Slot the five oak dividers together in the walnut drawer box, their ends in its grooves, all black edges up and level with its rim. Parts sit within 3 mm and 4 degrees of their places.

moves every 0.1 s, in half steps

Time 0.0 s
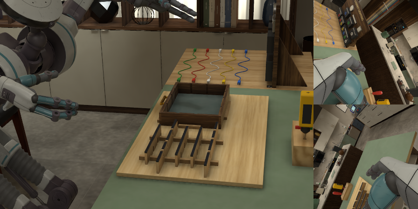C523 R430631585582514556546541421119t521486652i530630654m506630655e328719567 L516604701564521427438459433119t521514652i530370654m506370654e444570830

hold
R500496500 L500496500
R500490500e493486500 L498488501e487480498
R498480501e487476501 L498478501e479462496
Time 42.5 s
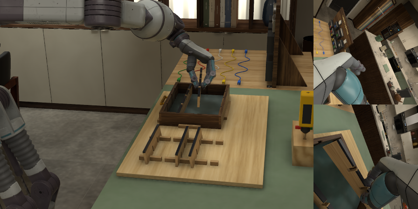C523 R535674709492582443599500487002t521546653i531568655m505570654e455592651 L516544701564521427438459433119t521514652i530370654m506370654e421494821

R510514517498518497500e502556536
R505514509499510498500e499542519
R501512502e498528508
R502504499499500498500e498510501
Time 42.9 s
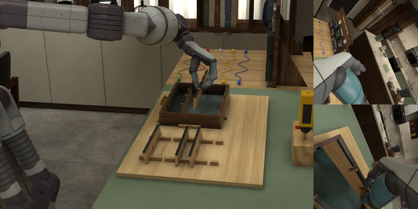C523 R536677711487581443598500478002t521546653i531568655m505570654e455601655 L516544701564521426437459433119t521514652i530370654m506370654e421494821

hold
hold
hold
hold
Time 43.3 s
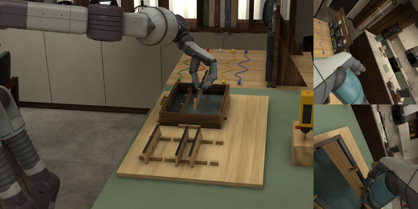C523 R536677711488581443598499478002t521546653i531568655m505570654e455601656 L516544701564521426437459434119t521514652i530370654m506370654e421494821

R499504503502500496500e499512494
R500510504504498495500e497524490
R502514503504498495500e496530489
R502512503504500495500e495528491
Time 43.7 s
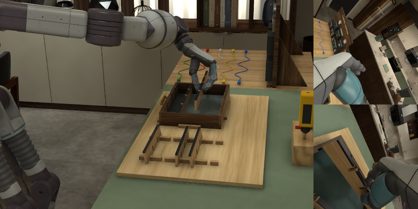C523 R537679712490583445598497479002t521546653i531568655m505570654e455605654 L516544701564521426437459434119t521514652i530370654m506370654e421494821

R499514503502500496500e494528494
R499512503e494526497
R500508500e495524496
R499508498e495522496
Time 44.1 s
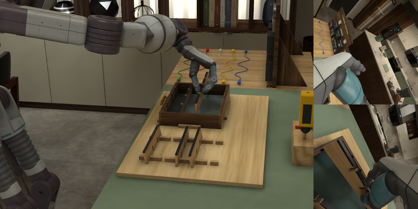C523 R537681712492583446598496479002t521546653i531568655m505570654e454611653 L516544701564521426437459434119t521514652i530370654m506370654e421494821

R501506497e495520499
R501504497497500499500e495520503
R499508498496500500500e495522507
R499508503494500501500e499520510
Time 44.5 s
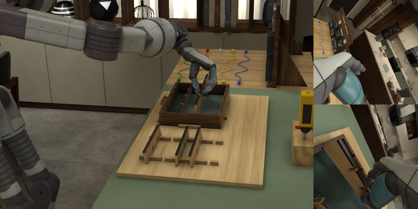C523 R537683712492583444598496479002t521546653i531568655m505570654e453616653 L516544701564521426438459433119t521514652i530370654m506370654e421494821

Re500510507
hold
hold
hold
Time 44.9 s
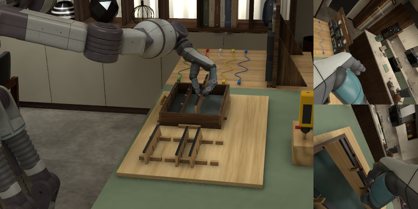C523 R537683712491582443598496479002t521546653i531568655m505570654e453617654 L516543701564521426437459434119t521514652i530370654m506370654e421494821

hold
hold
hold
R498500501e495516496
R497498502499498498500e493524495
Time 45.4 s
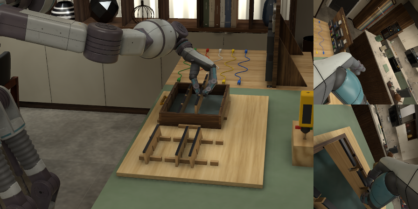C523 R537683712491582443598495479002t521546653i531568655m505570654e452618654 L516544701564521426437459434119t521514652i530370654m506370654e421494821

R496500500e493520495
R497498499499500498500e496508498
R499502498
hold
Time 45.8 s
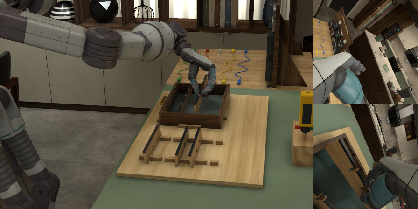C523 R536683712493581443598494479002t521546653i531568655m505570654e451621654 L516544701564521426437459433119t521514652i530370654m506370654e421494821

R502502499498500501500
R500502500
R498502501497498499500
R499502503497498499500
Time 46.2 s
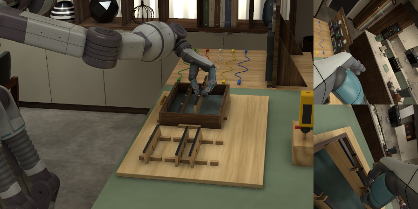C523 R536684712493581441598494480002t521546653i531568655m505570654e452621654 L516544701564521426437459433119t521514652i530370654m506370654e421494821

R501502502498500501500
hold
hold
hold
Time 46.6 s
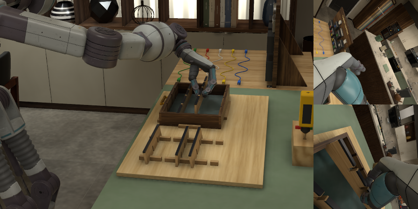C523 R536684712492580441598494480002t521546653i531568655m505570654e452621655 L516544701564521426437459433119t521514652i530370654m506370654e421494821

R500506500
R501514502501500502500
R501524502
R501530502
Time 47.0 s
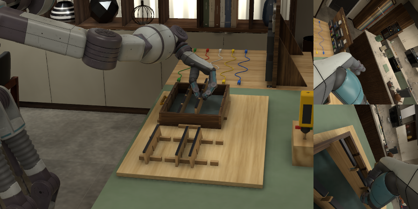C523 R537688712492580441598495480002t521546653i531568655m505570654e451623656 L516544701564521426437459433119t521514652i530370654m506370654e421494821

R500532500
R501528502e491526505
R501520502e490530503
R498516501e491526501
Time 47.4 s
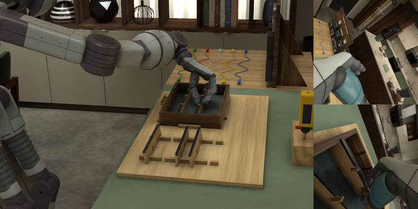C523 R537693712492580441598496480002t521546653i531568655m505569654e450628657 L516544701564521426437459433119t521514652i530370654m506370654e421494821

Re496514500
R500502500
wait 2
Rt501508498i499494498m501497499
Rt500499500i500499500m500499500
Ri500501500m500501500
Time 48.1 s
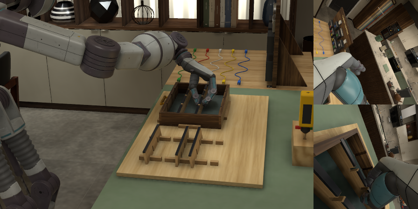C523 R537693712492580441598495480005t521544653i530569655m505570654e449630657 L516544701564521426437459433119t521514652i530370654m506370654e421494821

hold
Rt500500499i500501500m500501500
Rt500499500i500501500m500501500
Rt500495500i500505500m500505500
Rt501494500i500507499m500506500
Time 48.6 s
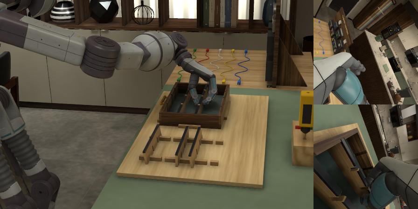C523 R537693712492580441598495480012t521541653i530573655m505574654e449630657 L516544701564521426437459434119t521514652i530370654m506370654e421494821

Rt501496500
Rt500499500i500503500
R500496500
R500490500t500501500
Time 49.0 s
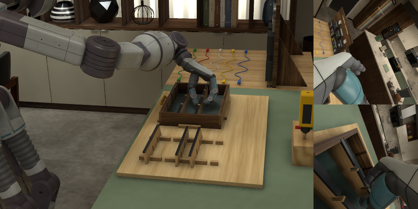C523 R537693712492580441598495480018t521538653i530577654m505577654e449630657 L516544701564521426437459434119t521514652i530370654m506370654e421494821

R502472499
R501448497i499500500
R499432487504500500500
R496430465509500499500e502466443
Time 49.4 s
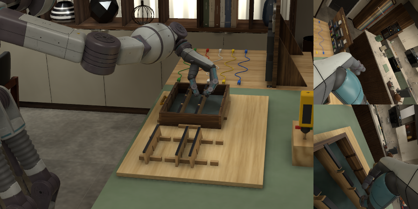C523 R537682710492582443598495480017t521539653i530577654m505577654e450626653 L516544701564521426437459434119t521514652i530370654m506370654e421494821

R493446435513500499500e492476414
R489466409518500499500e477492387
R486486391522502499500e461506372
R486490383524502498500e450510369
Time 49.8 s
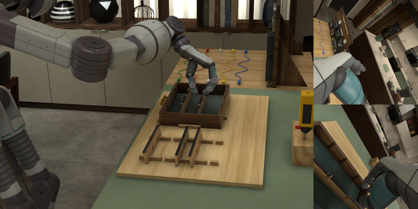C523 R534675691494589455598496480017t521539653i529577654m505577654e446623631 L516544701564521426437459434119t521514652i530370654m506370654e421494821

R488492382524500498500e441510373
R486496383524500498500e435512378
R484498384526500497500e428512387
R484502384526500497500e422512392
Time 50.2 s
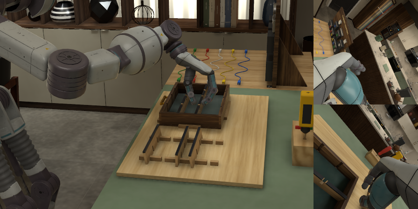C523 R531674667497596472598497480017t521539653i529577654m505577654e432626604 L516544701564521426437459434119t521514652i530370654m506370654e421494821

R486502383524500498500e420508401
R486508383524500498500e419510411
R487508385524502498500e416508417
R486510388524500498500e416506426
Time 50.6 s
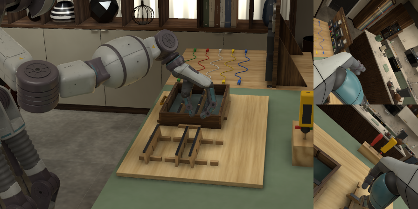C523 R528676643498599489598499479017t521539653i529577654m505577654e414627585 L516544701564521426437459434119t521514652i530370654m506370654e421494821

R488518403521500497500e425508442
R491526424517500497500e442510459
R495530455511500498500
R497526479
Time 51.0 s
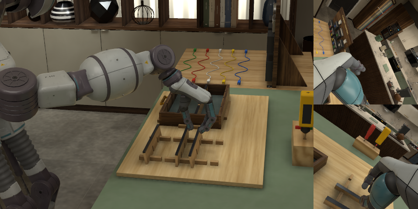C523 R526681629500600500598500479017t521539653i529577654m505577654e402629575 L516544701564521426437459434119t521514652i530370654m506370654e421494821

R500516496
hold
R500502500
hold
